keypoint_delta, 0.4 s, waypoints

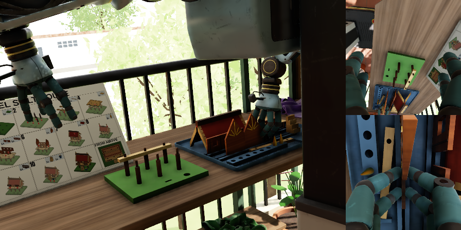R 276 351 1098, -22 97 -14, -53 0 85, 2, tips 18 -8 131, 19 10 131, -19 9 131, -19 -9 131. L -288 140 718, 14 98 16, -73 0 68, 112, tips 19 66 131, 19 -66 131, -19 -66 131, -19 66 131. Base. Camera 398, -2 23 97, 99 11 0

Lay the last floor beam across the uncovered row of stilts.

R483501490498499503503499495t500504498i500493497m500493497r500507497 L500500500503500497496500503i500500500m500500500r500501500 B500500500
